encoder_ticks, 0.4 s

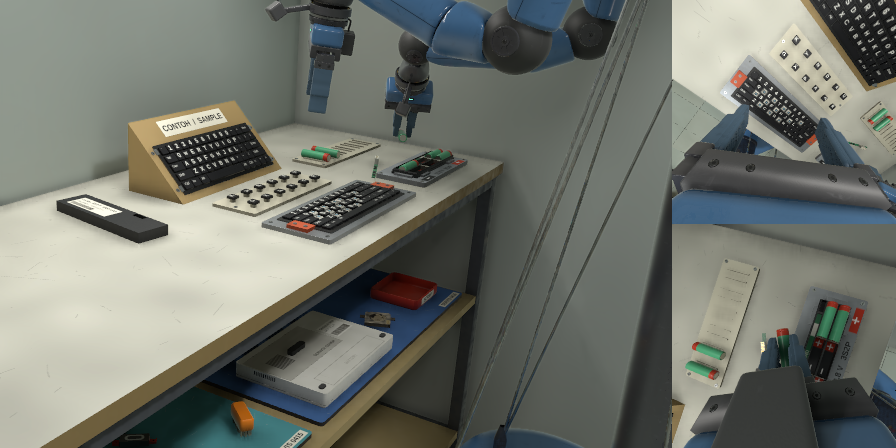R joints -7 -1 88 -31 -79 80, 469 -280 82, 20 -48 -85, -93 -36 -2, 17. L joints -11 9 103 1 -106 -143, 502 132 205, 12 -4 -99, 43 -90 9, 94. Torso joints 845. Base. Camera -15 1369 443, 33 -89 -32, -93 -37 7
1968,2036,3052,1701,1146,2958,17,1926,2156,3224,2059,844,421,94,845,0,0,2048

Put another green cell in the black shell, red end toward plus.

1954,2031,3045,1705,1043,3136,11,1926,2156,3224,2059,844,421,94,845,0,0,2048
